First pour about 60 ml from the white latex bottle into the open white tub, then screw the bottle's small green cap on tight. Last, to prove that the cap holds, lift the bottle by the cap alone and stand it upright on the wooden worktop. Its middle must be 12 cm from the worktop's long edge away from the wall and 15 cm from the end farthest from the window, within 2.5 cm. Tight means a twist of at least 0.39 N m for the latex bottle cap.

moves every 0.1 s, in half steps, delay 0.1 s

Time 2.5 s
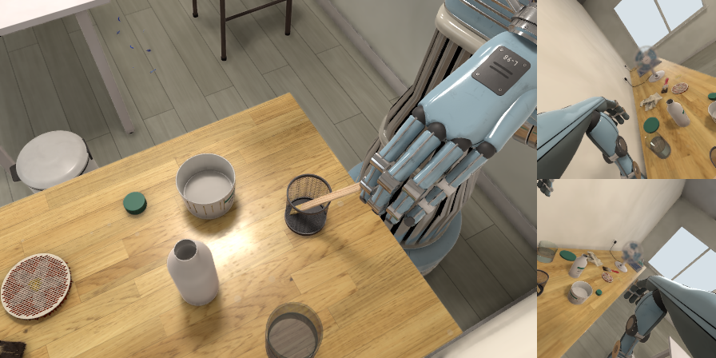C559 R490613432500600500424500435108t516523626i525655627m507655627r489656622l472656603e530570532 L538605320500600500576500565108t516477626i525345627m507345627r489344622l472344603e600625352

hold
R497500494499500499500e496502498 L497498500
R495502483496502498500e486504488 L492498500
R487504466490504495500e463546474 L480496499500502500500
R481508444486504491500e442586458 L469494499500504500500
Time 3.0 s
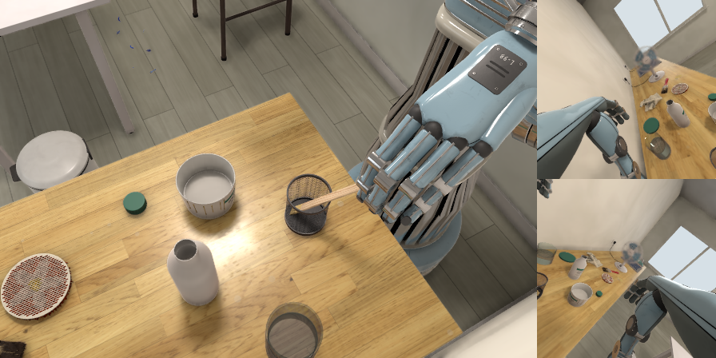C559 R489613429501600498423499436108t516523626i525655627m507655627r489656622l472656603e528570531 L537604320500600500576500565108t516477626i525345627m507345627r489344622l472344603e599624352

R475512425483504488500 L458492498500506500500
R471512413481506488500 L452490498500506500500
R471514407479506486500 L455488498499506501500
R471514404478506488500 L460490498500504503500
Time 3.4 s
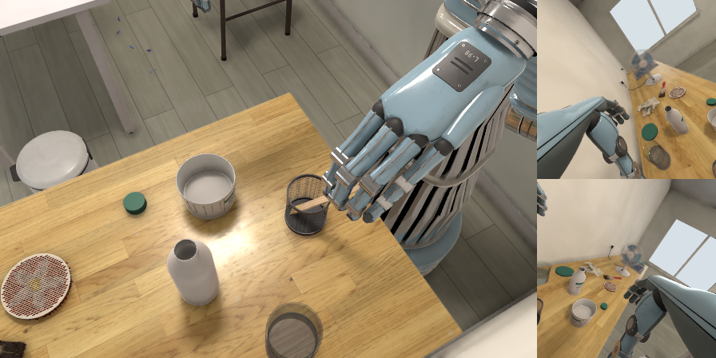C559 R484616411511598484421499439108t516523626i525655627m507655627r489656622l472656603e515589518 L527602320501600500579499561108t516477626i525345627m507345627r489344622l472344603e596620352

R471514407478508488500 L470492500501504501500
R470514408476508486500 L480494499
R468516407476506486500 L490498498
R468516410476508486500
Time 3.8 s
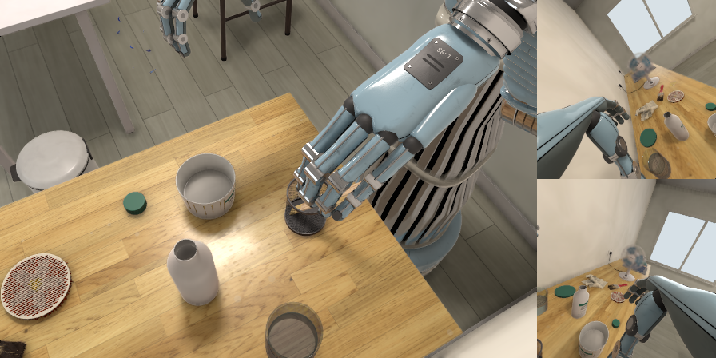C559 R477619389521592468418499443108t516523626i525655627m507655627r489656622l472656603e508602499 L521601320500600501580499559108t516477626i525345627m507345627r489344622l472344603e592616353

R468514410475508488500
R468514410475508488500
R468516410476510486500
R467516408478510488500
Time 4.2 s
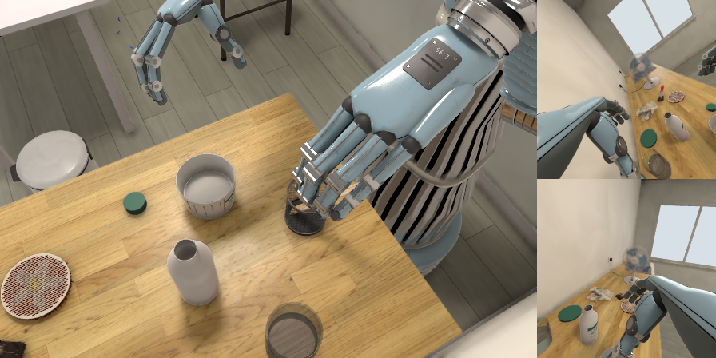C559 R472622370528584454416499447108t516523626i525655627m507655627r489656622l472656603e507611481 L521601320500600500580500559108t516477626i525345627m507345627r489344622l472344603e592616353

R467518408476508489500e512518421
R467518411475508488500
R468516418476510486500
R473514427481510488500
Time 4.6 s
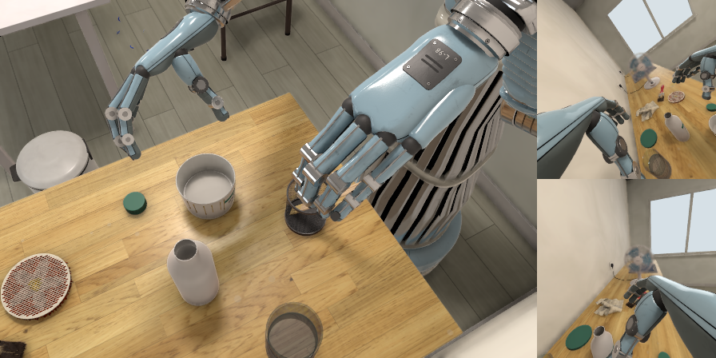C559 R465625345534570438413500451108t516523626i525655627m507655627r489656622l472656603e510614462 L521601320500600500580500560108t516477626i525345627m507345627r489344622l472344603e592616353

R478510444485508492500
R482506465489506497500
R488504487493504498500
R492502500
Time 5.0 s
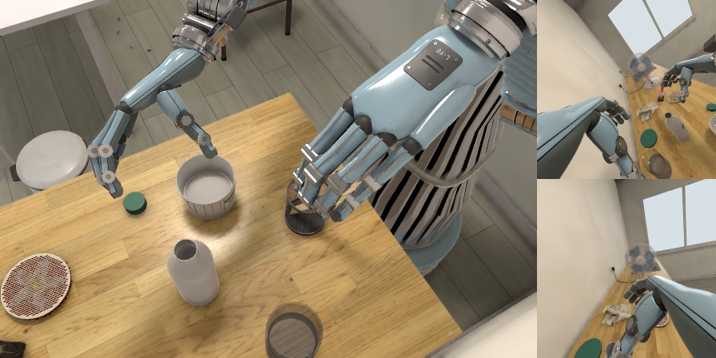C559 R461627333536562431411500454108t516523626i525655627m507655627r489656622l472656603e514614448 L521601320500600500580500560108t516477626i525345627m507345627r489344622l472344603e592616353

hold
hold
hold
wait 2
R500498503
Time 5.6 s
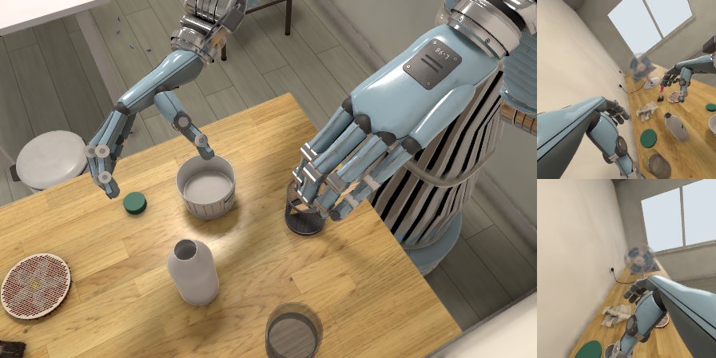C559 R461627333535562430411500455108t516523626i525655627m507655627r489656622l472656603e515614448 L521601320500600500580500559108t516477626i525345627m507345627r489344622l472344603e592616353

hold
hold
hold
R500502500 L501502501
R500514500e504522496 L501512501e501514499
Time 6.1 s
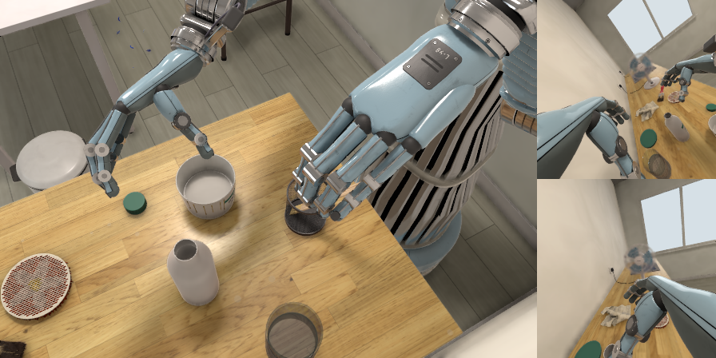C559 R460627333535562430411500455108t516523626i525655627m507655627r489656622l472656603e514614448 L521601320500600500580500559108t516477626i525345627m507345627r489344622l472344603e592616353

R503528500e507544493 L500528500e502528496
R501540499e507554493 L499540499e502540496
R499546499e507558490 L500546500e502546496
R500550500e507560493 L501550501e502550496
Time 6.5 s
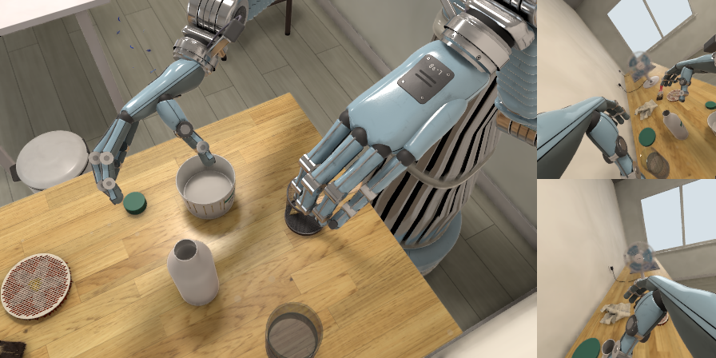C559 R460633333535562430411500455108t516523626i525655627m507655627r489656622l472656603e516622447 L521607320500600500580500560108t516477626i525345627m507345627r489344622l472344603e593622353

R501548501e504556496 L500548500e500548497
R501542501e502550496 L500542500e499542496
R500536500e502548496 L501536501e499538496
R500536500e500548494 L501536501e496538496
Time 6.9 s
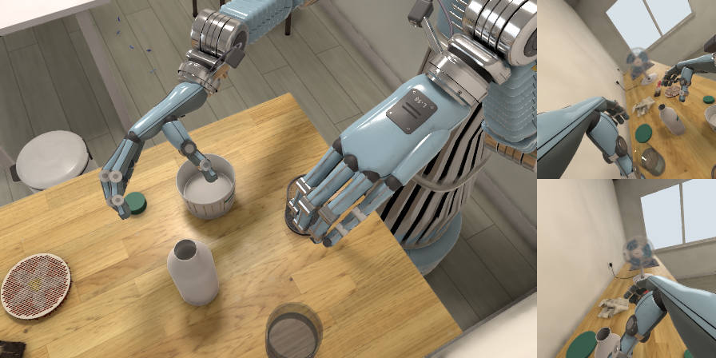C559 R460644333535562430411500455108t516523626i525655627m507655627r489656622l472656603e517635445 L520618319500600500580500559108t516477626i525345627m507345627r489344622l472344603e593632352

R503538500e502550496 L500538500e496540496
R501540501e502550496 L500538500e497540494
R500536500e499546496 L500536500e497538494
R500536500e499546496 L501536501e496540496
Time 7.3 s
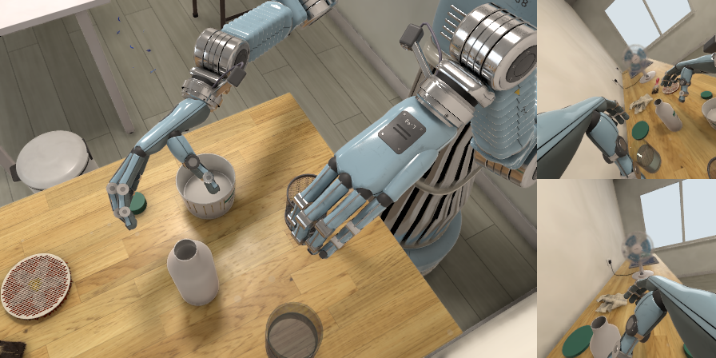C559 R460653333535562430411500455108t516523626i525655627m507655627r489656622l472656603e517646445 L520626320500600500580500559108t516477626i525345627m507345627r489344622l472344603e592642351

R501536499e500548494 L501536501e496540496
R501536501e502550493 L501536501e496540493
R501532501e502550493 L501534499e498538491
R503526500e500546492 L503526500e495532491
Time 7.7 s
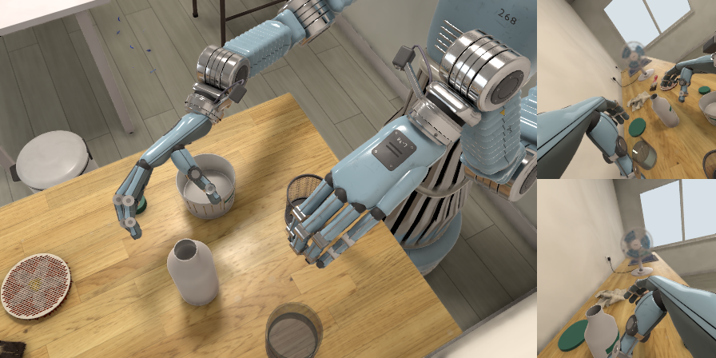C559 R460661333535562430411500455108t516523626i525655627m507655627r489656622l472656603e517657444 L520635320500600500580500560108t516477626i525345627m507345627r489344622l472344603e592651350

Re500534492 L501512501e493520493
hold
hold
hold
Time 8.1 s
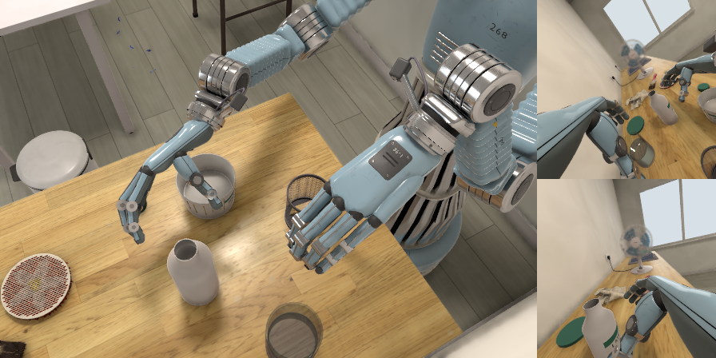C559 R460664333535562430411500455108t516523626i525655627m507655627r489656622l472656603e517664442 L521638320500600500580500559108t516477626i525345627m507345627r489344622l472344603e590655348

hold
hold
R506512492t500505500i500495500m500495500r500495500l500497502 L501500501
R514526476
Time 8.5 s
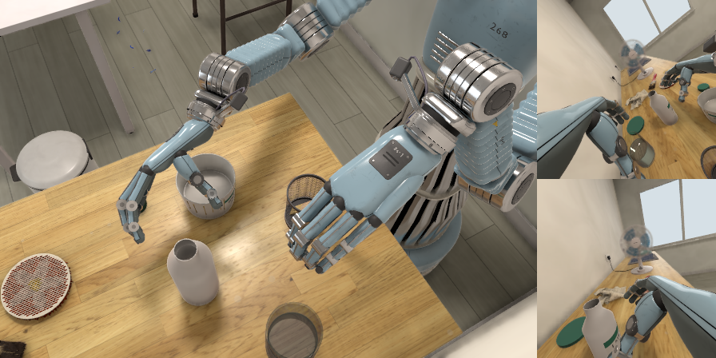C559 R460664333535562430411500455108t516523626i525655627m507655627r489656622l472656603e517664442 L521638320500600500580500559108t516477626i525345627m507345627r489344622l472344603e591655348

R521544458t500505500i500496500m500495500r500496500l500498502
R528554447t500504501i500497501r500498500
R529554449t500501500i500499500m500499500
R524546456
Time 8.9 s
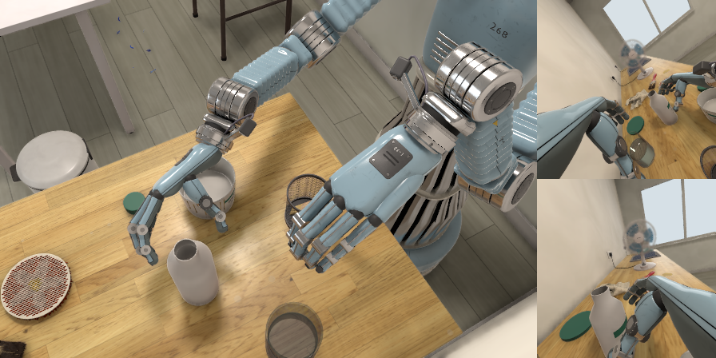C559 R464671327535562430411500455105t516528626i525650627m506650627r489651622l472653605e521665436 L521638320500600500580500559108t516477626i525345627m507345627r489344622l472344603e591655348

R517532471
R508518485
R503508494
hold
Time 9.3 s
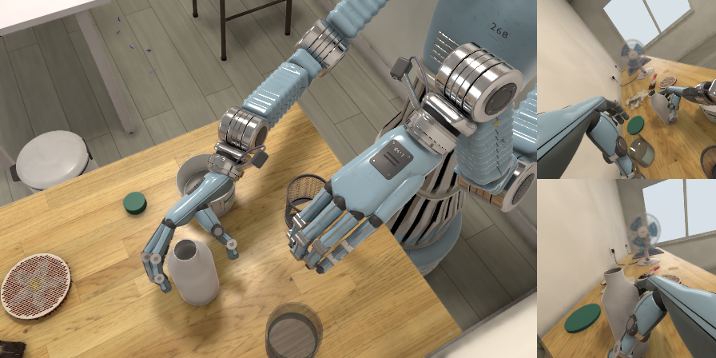C559 R468681318535562430411500455103t516529626i525649627m506649627r489650622l472653606e525665431 L521638320500600500580500560108t516477626i525345627m507345627r489344622l472344603e591655348

hold
hold
Rt500504502i500488500m500488500r500488500l500490501
Rt500510502l500488500
Rt500513501i500488500m500488500r500488500l500490498
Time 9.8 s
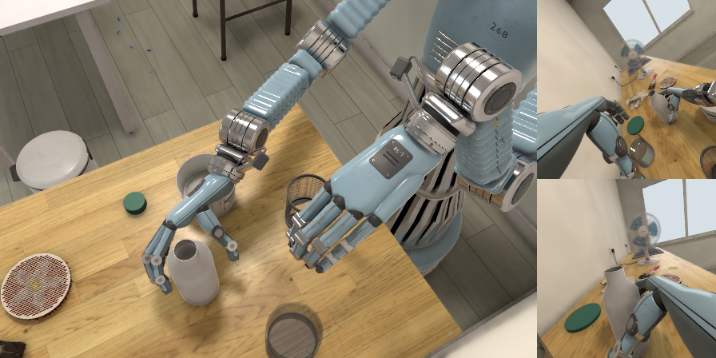C559 R469681318535562430411500455099t516530627i525646628m506646627r489647622l473649608e525665431 L521638320500600500580500559108t516477626i525345627m507345627r489344622l472344603e591655348

Ri500502500m500501500r500488500l500491498
Rt500505499r500488500l500489500
Rt500503498r500495500l500495500
Rt500499499i500501500m500499500r500505500l500499500
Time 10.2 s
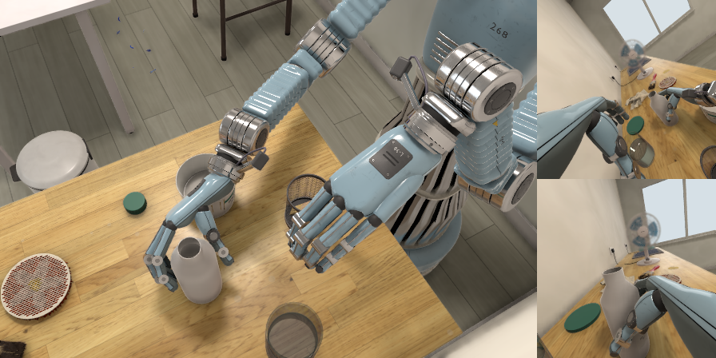C559 R468681318535562430411500455083t516540629i525640628m506640627r489630622l473633606e525665431 L521638320500600500580500559108t516477626i525345627m507345627r489344622l472344603e591655348

Rt500499502i500494501m500496500l500506500
Rt500507502i499488501m500493500
R500498500t500517501i499482501m500490500r500496500l500501500
Rm500492500r500496500
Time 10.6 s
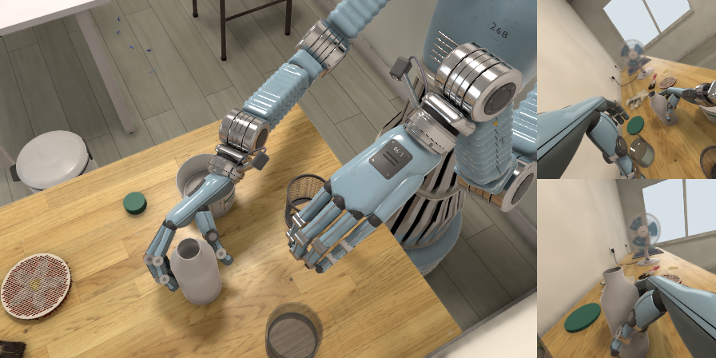C559 R468681318535562430411500455077t516542629i525635628m506636627r489634622l472636606e525665431 L521638320500600500580500559108t516477626i525345627m507345627r489344622l472344603e591655348

Rr500496500
Rm500493500
hold
Rt501511500r500499500
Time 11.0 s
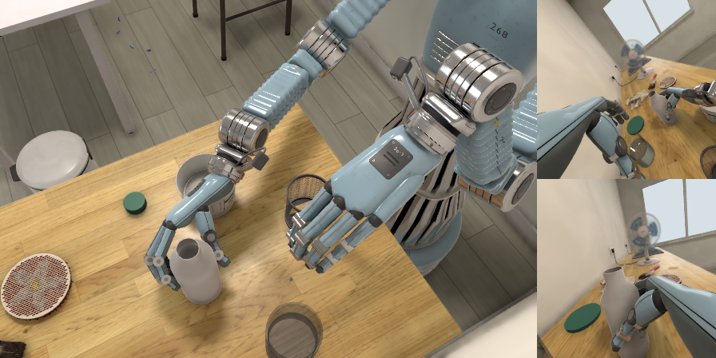C559 R468681317535562430411500455070t516546629i524633628m506634627r489631622l472634606e525665431 L521638320500600500580500559108t516477626i525345627m507345627r489344622l472344603e591655348

R501494501
R501484501
R497470506501500501500
R491454517503500506500
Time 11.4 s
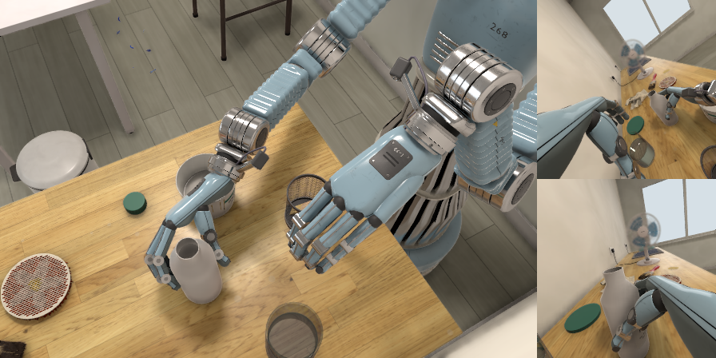C559 R468680318535562430410500455071t516546629i524633628m506634627r489631622l472634606e525665431 L521638320500600501580500559108t516477626i525345627m507345627r489344622l472344603e591655348

R482448533505500514500
R472448553509500522500
R465452565512500527500
R459456573512498530500
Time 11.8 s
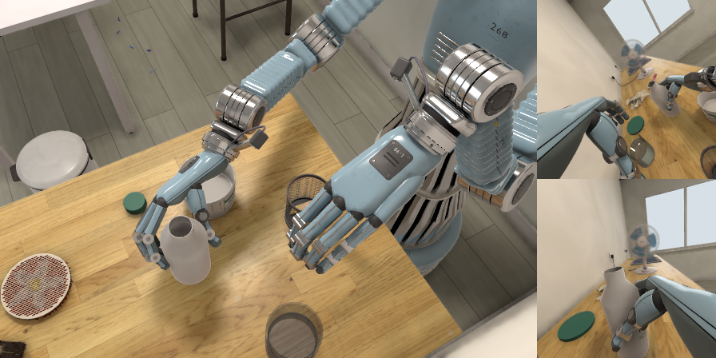C559 R465671323530567432411495456071t516546629i524633628m506634627r489631622l472634606e521664436 L521638320500600501580500559108t516477626i525345627m507345627r489344622l472344603e591655348

R457462578514498533500
R460464578514500533500
R466474575514500533500
R470486571514498533500
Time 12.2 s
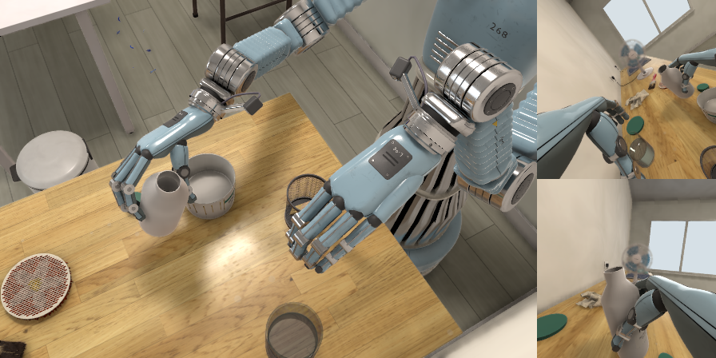C559 R454662342510580440415476454070t516546629i524633628m506634627r489631622l472634606e515665449 L521638320500600501580500559108t516477626i525345627m507345627r489344622l472344603e591655348

R476500568514498533500
R483510564514500533500
R488516563514500533500e499516566
R488518563514500533500e502514567
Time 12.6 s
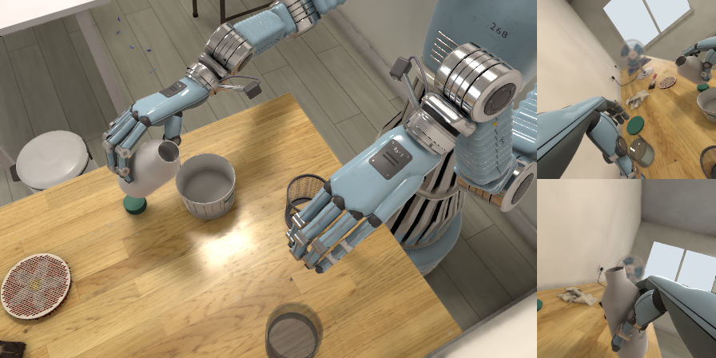C559 R447662358488586450423460450070t516546629i524633628m506634627r489631622l472634606e513668463 L521638320500600501580500559108t516477626i525345627m507345627r489344622l472344603e591655348

R488518560514500530500e505514561
R491516552513500529500e506512551
R494512541509500522500
R496508528507500513500
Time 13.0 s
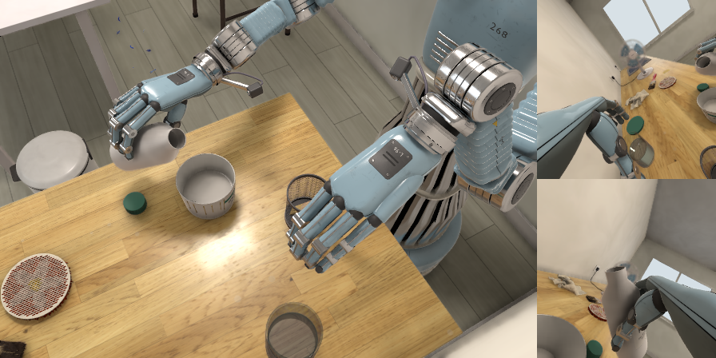C559 R444666371467585459434448445070t516546629i524633628m506634627r489631622l472634606e514671476 L521638320500600501580500559108t516477626i525345627m507345627r489344622l472344603e591655348

R498504515504500507500
hold
R500498500501500501500
hold
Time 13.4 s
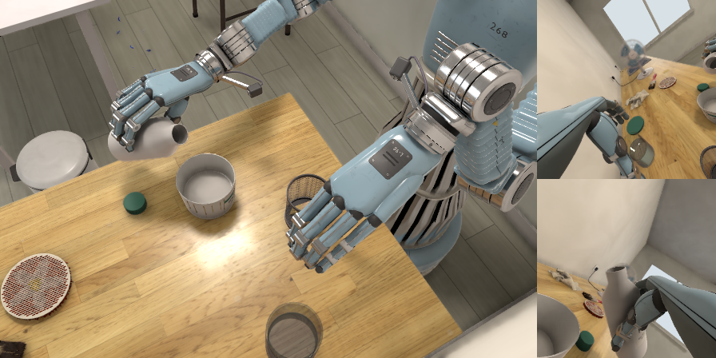C559 R443668375461584461438445443070t516546629i524633628m506634627r489631622l472634606e515672480 L521638320500600501580500559108t516477626i525345627m507345627r489344622l472344603e591655348

R501498501
hold
hold
R503502500503500506500
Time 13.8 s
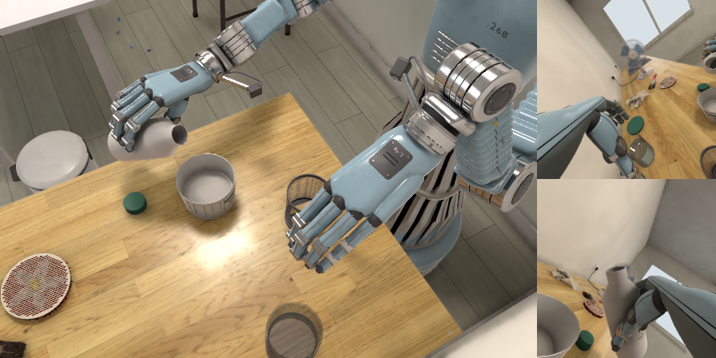C559 R442668375461584462438446443070t516546629i524633628m506634627r489631622l472634606e515672480 L521638320500600500580500559108t516477626i525345627m507345627r489344622l472344603e591655348

R506508497507500513500
R507518496509502522500
R509520495512502527500
R509516495513500529500
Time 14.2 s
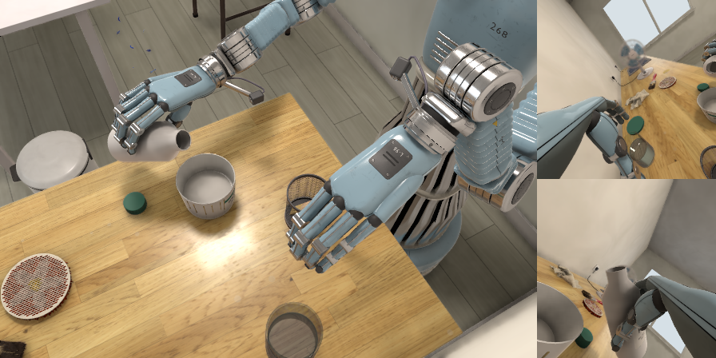C559 R443670375453581466443443441070t516546629i524633628m506634627r489631622l472634606e517675479 L521638320500600500580500559108t516477626i525345627m507345627r489344622l472344603e591655348

R509510498513500529500
R504500499513500529500
R503492500512500527500
R503492500512500525500
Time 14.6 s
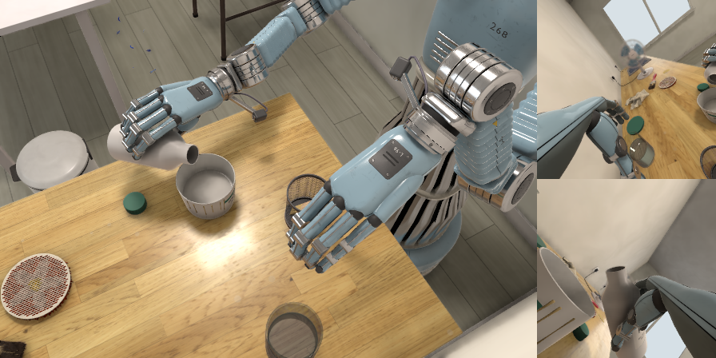C559 R443672374438574473455438436070t516546629i524633628m506634627r489631622l472634606e520679478 L521638320500600500580500559108t516477626i525345627m507345627r489344622l472344603e591655348

R503492500509500522500
R504492499508500520500
R504492499509500519500
R504492499506500516500
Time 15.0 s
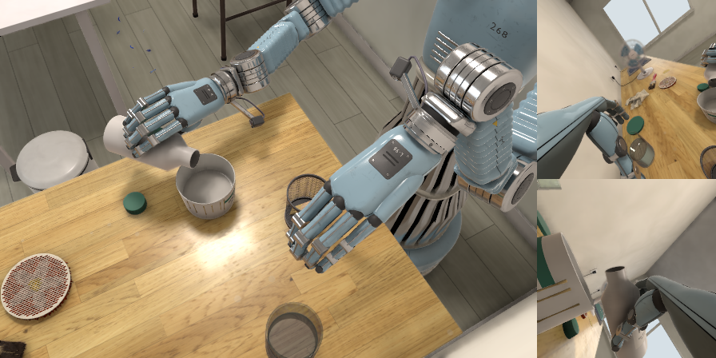C559 R443670375424562479468436430070t517546629i524633628m506634627r489631622l472634606e522681477 L521638320500600500580500559108t516477626i525345627m507345627r489344622l472344603e591655348

R503494500504500510500
R501498501503500506500
hold
R503498500
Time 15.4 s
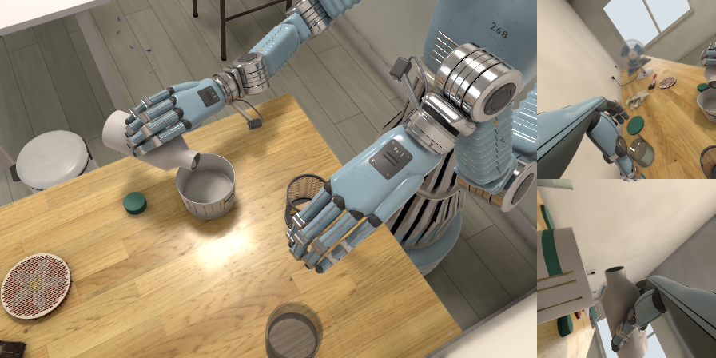C559 R443669374419555481473436428070t517546629i525633628m506634627r489631622l472634606e523682477 L521638320500600500580500559108t516477626i525345627m507345627r489344622l472344603e591655348

hold
hold
hold
hold
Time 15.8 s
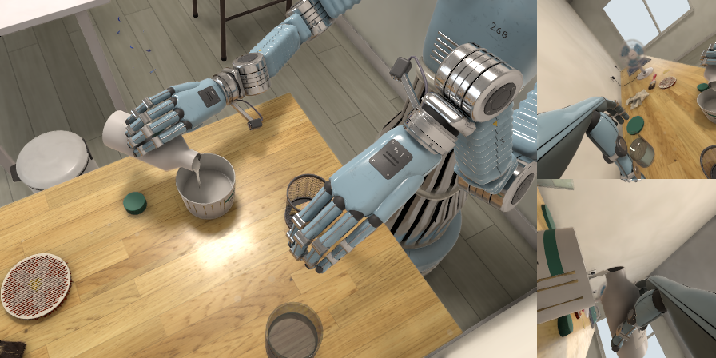C559 R443669374419555481473436428070t517546629i525633628m506634627r489631622l472634606e523682477 L521638320500600500580500559108t516477626i525345627m507345627r489344622l472344603e591655348

hold
R503498500
hold
hold
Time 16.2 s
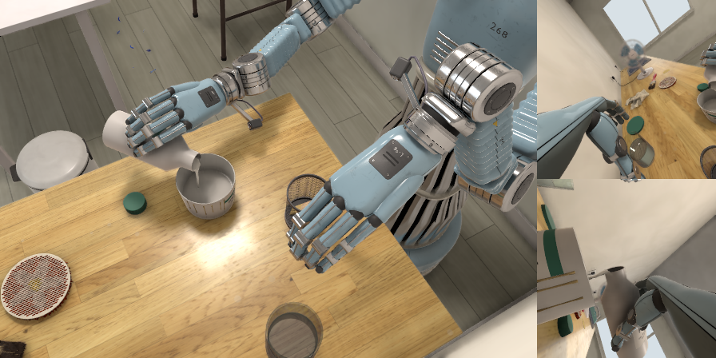C559 R443669374419555481473436428070t517546629i525633628m506634627r489631622l472634606e523682477 L521638320500600500580500559108t516477626i525345627m507345627r489344622l472344603e591655348

hold
hold
hold
hold
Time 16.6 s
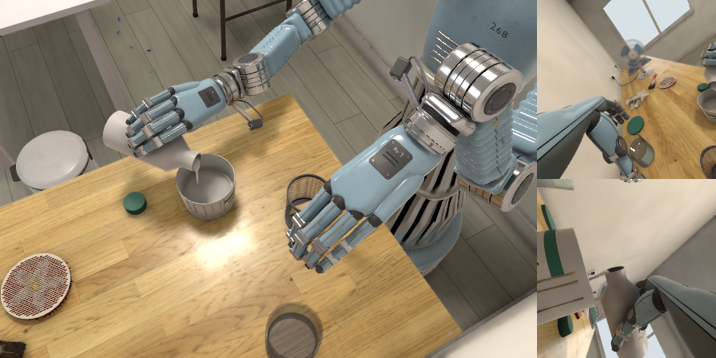C559 R444669374419555481473436428070t517546629i525633628m506634627r489631622l472634606e523682477 L521638320500600500580500559108t516477626i525345627m507345627r489344622l472344603e591655348

hold
hold
hold
hold
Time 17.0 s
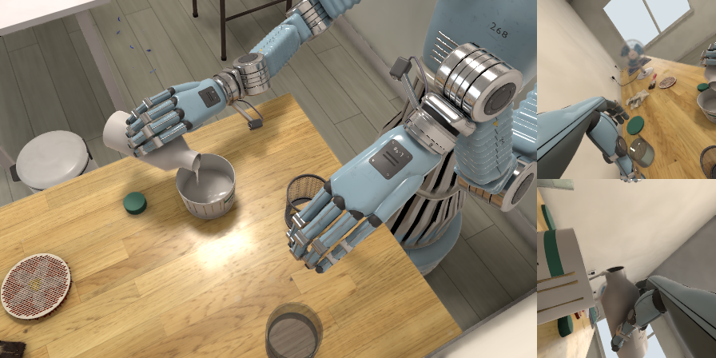C559 R444669374419555481473436428070t517546629i525633628m506634627r489631622l472634606e523682477 L521638320500600500580500559108t516477626i525345627m507345627r489344622l472344603e591655348

hold
hold
hold
hold
